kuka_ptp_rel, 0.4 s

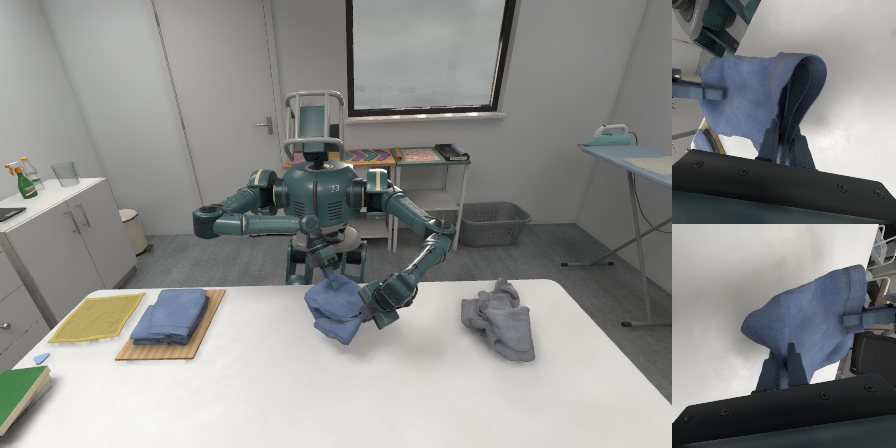R joints 96 15 -98 125 -123 70 -12, 362 77 144, 43 39 -82, 63 52 58, 10. L joints 83 36 -81 67 118 -103 -14, 484 178 141, -46 -37 -81, 62 52 -59, 14. Torso joints 293. Base. Camera 1196 193 803, -88 -10 -46, -10 99 -4

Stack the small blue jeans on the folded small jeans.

R: PTP_REL {A1 0.04, A2 -0.19, A3 0.02, A4 -0.04, A5 0.02, A6 0.13, A7 0.09}
R: GRIP(7.8)
L: PTP_REL {A1 -0.02, A2 0.18, A3 0.03, A4 0.18, A5 0.03, A6 0.03, A7 -0.02}
L: GRIP(9.8)
SET_base({forward 8.9, left -54.2, turn_left -5.87})
